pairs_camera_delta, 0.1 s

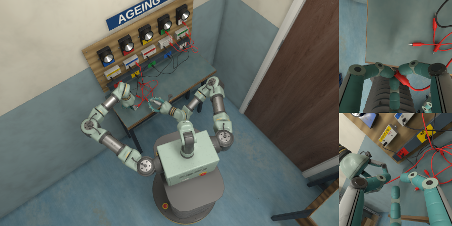R -124 -79 1562, -88 -42 24, 15 24 96, 22, tips 0 -19 146, 16 10 146, -16 10 147. L -259 -41 1576, 5 40 92, 21 -90 38, 7, tips 0 15 133, 8 -6 130, -8 -7 131. Base. Camera 2298, -3 -45 -89

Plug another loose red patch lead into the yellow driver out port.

R: position x=+0 y=+0 z=+0 thumb thumb_x=+0 thumb_y=+0 thumb_z=+0 index index_x=+0 index_y=+0 index_z=+0 middle middle_x=+0 middle_y=+0 middle_z=+0 | L: position x=+53 y=-47 z=+5 rotation rx=-1.9 ry=+7.0 rz=+16.7 grip=-7 thumb thumb_x=+0 thumb_y=-5 thumb_z=-3 index index_x=-3 index_y=+4 index_z=-2 middle middle_x=+3 middle_y=+4 middle_z=-3 | base forward=+0 left=+0 turn_left=+0.0
